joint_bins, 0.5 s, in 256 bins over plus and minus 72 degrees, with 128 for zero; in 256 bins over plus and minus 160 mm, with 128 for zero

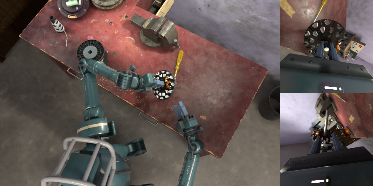R joints 64 -2 -58 74 -61 42 59, 456 246 145, -14 99 0, -45 -6 -89, 36. L joints 98 91 -57 132 87 -85 -50, 392 356 199, 72 0 -69, 69 -2 72, 17. Torso joints 163. Camera 320 -15 1256, -3 32 -95, 97 -21 -10

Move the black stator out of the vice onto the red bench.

123 126 130 127 135 123 139 83 128 128 128 128 128 128 128 1 128
